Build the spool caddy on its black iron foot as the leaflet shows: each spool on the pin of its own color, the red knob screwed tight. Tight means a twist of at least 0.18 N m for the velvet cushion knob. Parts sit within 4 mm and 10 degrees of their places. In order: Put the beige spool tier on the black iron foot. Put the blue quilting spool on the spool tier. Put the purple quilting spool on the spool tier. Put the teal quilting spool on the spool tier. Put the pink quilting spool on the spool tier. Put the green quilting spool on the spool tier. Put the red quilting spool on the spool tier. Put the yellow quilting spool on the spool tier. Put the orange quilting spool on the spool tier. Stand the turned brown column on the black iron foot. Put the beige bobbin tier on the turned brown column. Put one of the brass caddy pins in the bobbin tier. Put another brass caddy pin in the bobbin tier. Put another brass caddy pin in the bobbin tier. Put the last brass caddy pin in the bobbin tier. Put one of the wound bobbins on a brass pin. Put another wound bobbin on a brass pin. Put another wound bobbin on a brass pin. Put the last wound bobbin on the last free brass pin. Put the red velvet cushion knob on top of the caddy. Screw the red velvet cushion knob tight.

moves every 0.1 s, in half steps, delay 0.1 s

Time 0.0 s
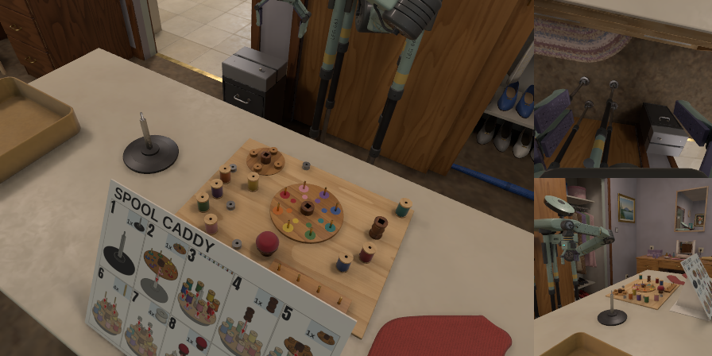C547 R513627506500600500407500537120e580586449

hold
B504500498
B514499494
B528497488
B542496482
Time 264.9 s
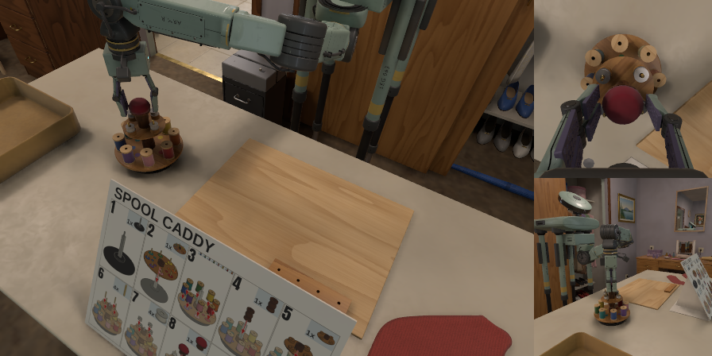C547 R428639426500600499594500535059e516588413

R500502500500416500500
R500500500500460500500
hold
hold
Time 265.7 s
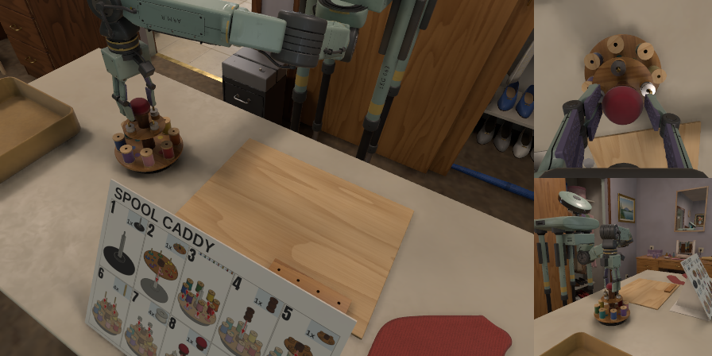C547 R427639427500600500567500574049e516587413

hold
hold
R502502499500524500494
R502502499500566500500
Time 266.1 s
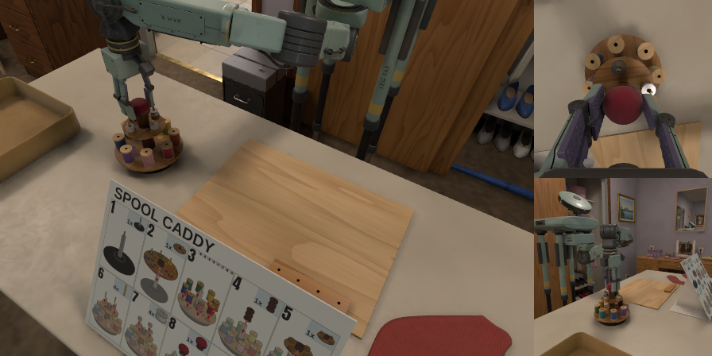C547 R427639427500600500569500573048e516587413

R500502500500594500500e495528489
R500502500500604500500
R500502500500608500500
R499502498500610500500
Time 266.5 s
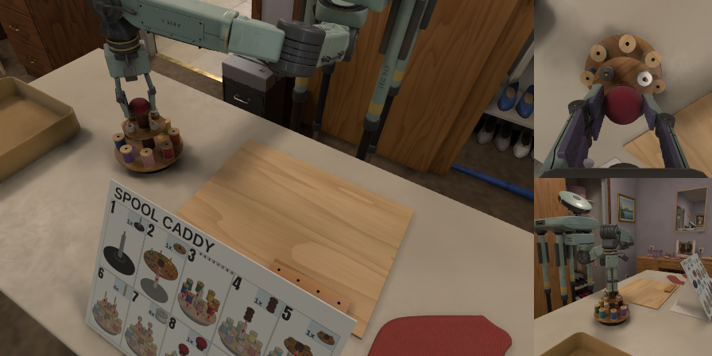C547 R427639427500600500599500512048e516592411

R499502498500606500500
R499502498500606500500
R499502498500606500500
R499502498500606500500
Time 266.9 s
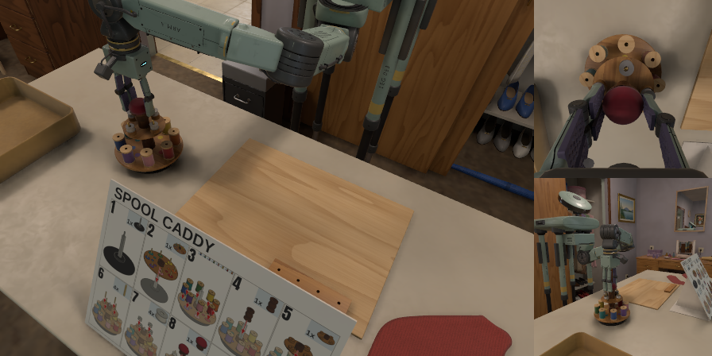C547 R428639427500600500578500438048e515596410

R497502500500608500500
R497502500500608500500
R497502500500608500500e498498501
R497502500500606500500
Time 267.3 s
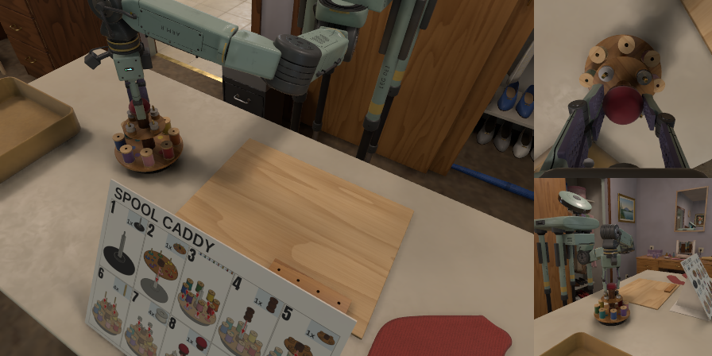C547 R428639426500600500511500401048e514598410

R497502500500608500500
R498502501500606500500
R497502502500606500500e500494503
R497502502500606500500e501486504
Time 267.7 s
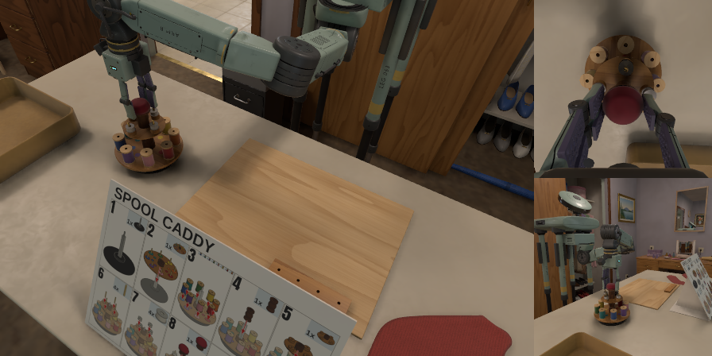C547 R428639426500600500436500423048e514599410

R497502502500606500500
R498502501500610500500
R500502503501592502500e499506498
R500500500500500500500e500500500
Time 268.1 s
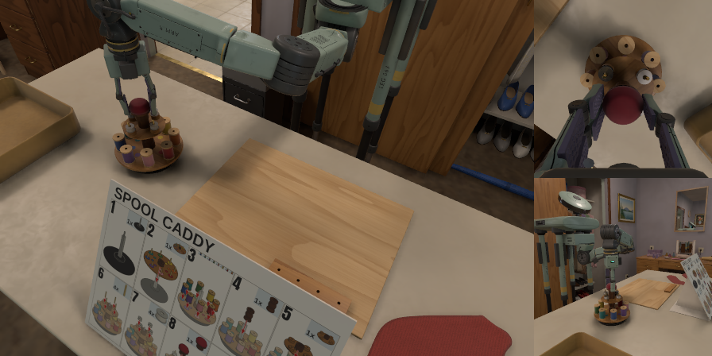C547 R428639426500600500401500489048e514599410

hold
hold
hold
hold
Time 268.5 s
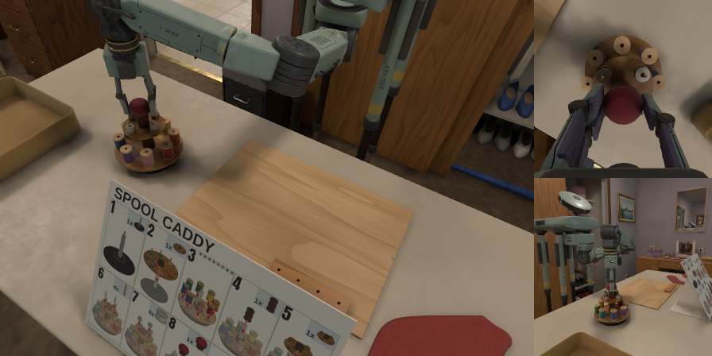C547 R428639426500600500402500482048e514599410

R500500500500500500500
R500500500500514500500
R500500500500530500500
R500500500500538500500e501492502
R500500500500540500500e505480504
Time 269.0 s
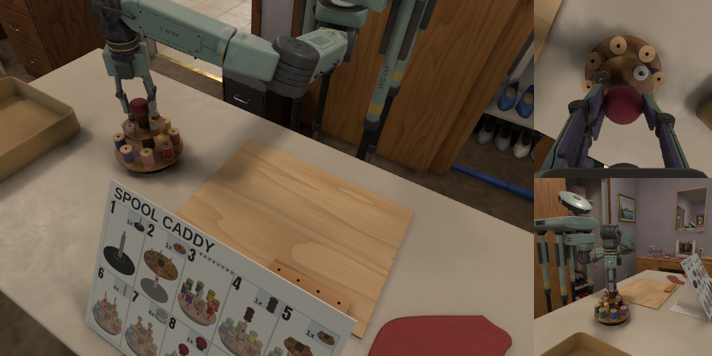C547 R428639426500600500400500498048e514599410

R500500500500540500500
R501500502500538500500
R501500502500526500500
hold
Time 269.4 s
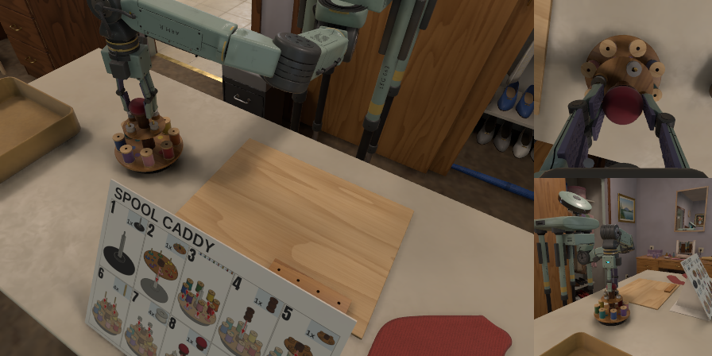C547 R427639426500600500402500521048e514598410

hold
R502500499502502499512
hold
hold
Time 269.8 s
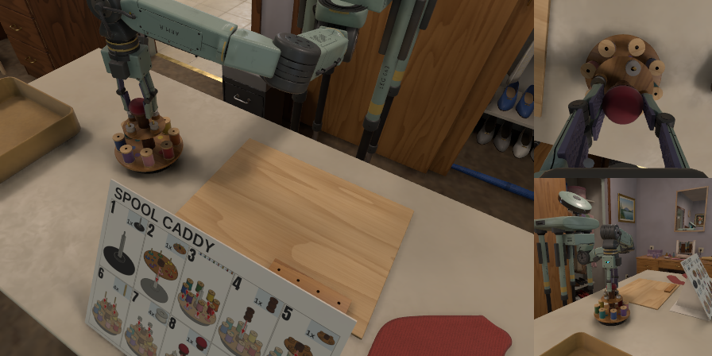C547 R428639426500600500402500522052e514598410

hold
hold
hold
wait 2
R498478501
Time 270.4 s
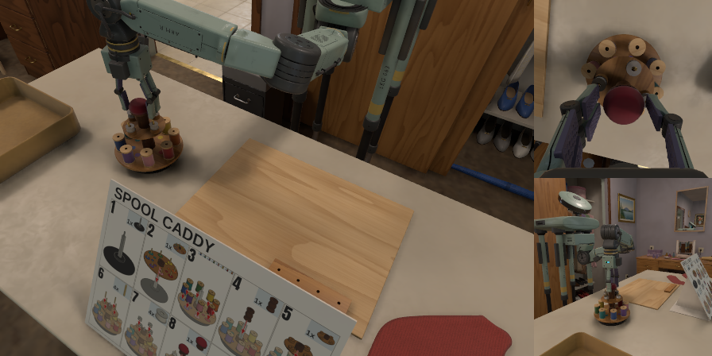C547 R428639426501600500403500522060e514598410

R502456499
R520440491
R545438480
R570450467
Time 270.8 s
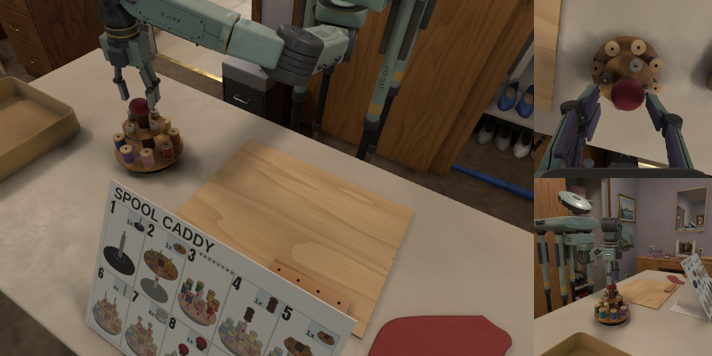C547 R432628424500600500402500522060e518593410

R587466460
R595480455
R595486457
R585492462
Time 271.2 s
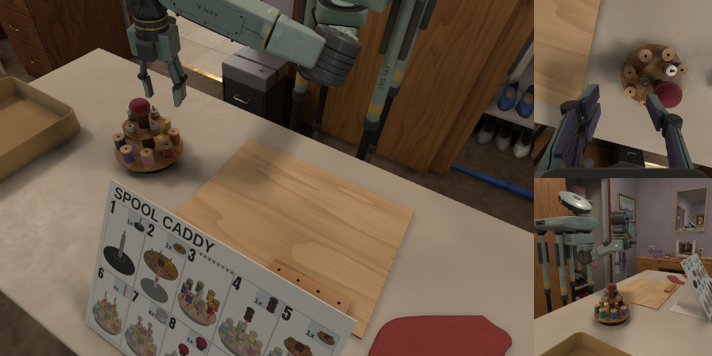C547 R452623415500600500402500522060e536591405

R570494467
R550498477e549496497
R533500484e537486503
R517500493
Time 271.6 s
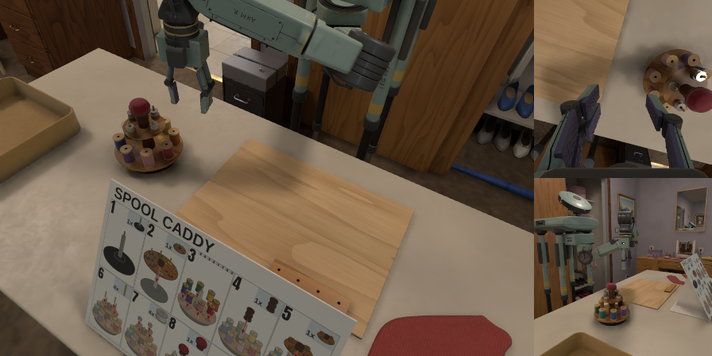C547 R463622410500600500402500522060e548591404

hold
hold
hold
hold
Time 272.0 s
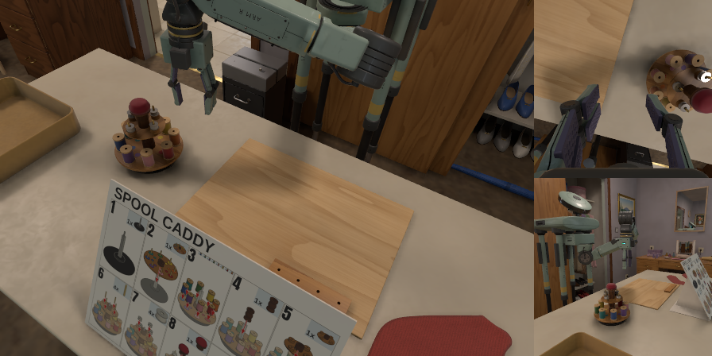C547 R464622410500600500403500522060e549590404

hold
hold
hold
hold
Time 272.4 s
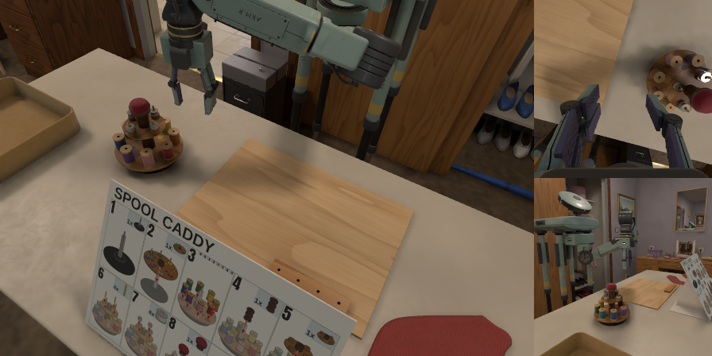C547 R464622410501600500402500522060e549590404

done
